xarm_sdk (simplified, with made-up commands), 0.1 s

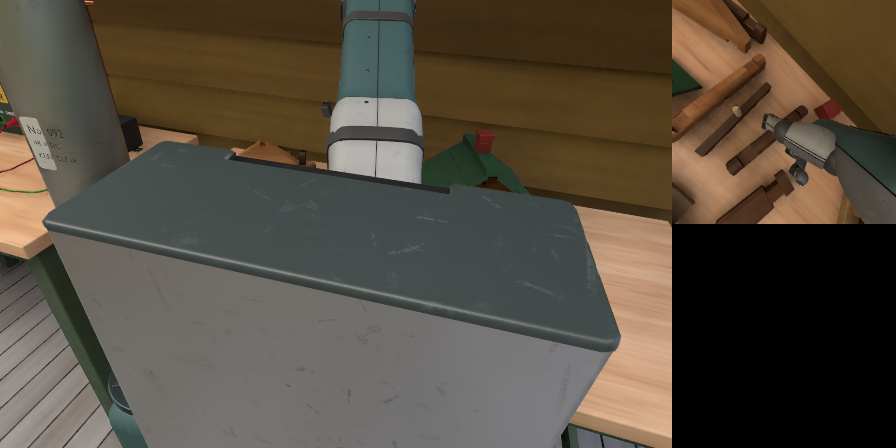R 609 147 876, -60 1 -80, 80 -1 -60, 0, tips 74 74 85, 22 54 78, 5 34 82. Base. Camera -251 -50 1375, 79 22 -57, 28 -96 2
arm.set_servo_cartesian([609.2, 146.6, 875.6, -142.9, 0.0, 89.0])
arm.set_gripper_position(0)
arm.move_thumb(74.0, 74.1, 84.6)
arm.move_index(22.3, 53.7, 77.9)
arm.move_middle(5.2, 33.9, 82.0)
base.move(0.0, 0.0, 0.0)

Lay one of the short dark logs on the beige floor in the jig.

arm.set_servo_cartesian([604.8, 147.3, 875.5, -142.9, 0.0, 88.9])
arm.move_thumb(73.3, 74.7, 84.7)
arm.move_index(22.4, 53.4, 77.8)
arm.move_middle(5.2, 34.0, 81.7)
